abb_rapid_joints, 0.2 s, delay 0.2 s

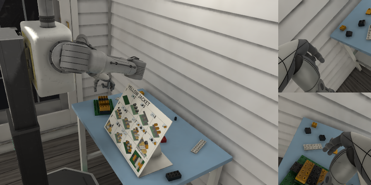R joints 73 -1 -82 101 -146 107 -51, 389 188 869, 4 17 -98, 96 -28 0, 86, tips 10 0 134, 26 102 136, 7 102 135, -11 43 71. L joints -12 60 6 126 58 -64 6, 474 471 901, 0 0 -100, -94 33 0, 49, tips 11 -6 134, 16 -95 135, 7 -47 80, -11 -44 71. Torso joints 753. Base. Camera -170 -1097 1572, 49 74 -46, 85 -52 6
T_ROB_R: MoveAbsJ [72.9,-0.9,-82.0,101.1,-146.0,107.3,-50.6], vmax, fine, tool0;
T_ROB_R: g_MoveTo 85.5;
T_ROB_R: Set_thumb [10.4,0.3,133.6];
T_ROB_R: Set_index [25.9,102.1,135.6];
T_ROB_R: Set_middle [7.1,101.9,135.2];
T_ROB_R: Set_ring [-10.6,43.4,71.3];
T_ROB_L: MoveAbsJ [-11.9,60.0,5.9,125.8,58.3,-64.2,6.1], vmax, fine, tool0;
T_ROB_L: g_MoveTo 49.4;
T_ROB_L: Set_thumb [11.3,-5.8,133.7];
T_ROB_L: Set_index [15.8,-95.3,135.5];
T_ROB_L: Set_middle [6.6,-47.4,79.8];
T_ROB_L: Set_ring [-10.8,-43.5,70.9];
Set_torso [752.5];
Set_base [0.0,0.0,0.0];

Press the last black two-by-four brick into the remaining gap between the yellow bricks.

T_ROB_R: MoveAbsJ [91.3,6.4,-79.6,106.8,-127.0,95.8,-55.1], vmax, fine, tool0;
T_ROB_R: g_MoveTo 87.7;
T_ROB_R: Set_thumb [9.9,-1.4,133.5];
T_ROB_R: Set_index [25.9,103.0,135.5];
T_ROB_R: Set_middle [7.1,103.0,135.2];
T_ROB_R: Set_ring [-10.6,43.6,71.2];
T_ROB_L: MoveAbsJ [-12.0,60.1,6.0,125.9,58.3,-64.3,6.2], vmax, fine, tool0;
T_ROB_L: g_MoveTo 49.8;
T_ROB_L: Set_thumb [11.3,-6.0,133.7];
T_ROB_L: Set_middle [6.6,-47.4,79.5];
T_ROB_L: Set_ring [-11.3,-43.3,70.3];
Set_base [-0.2,0.2,0.0];
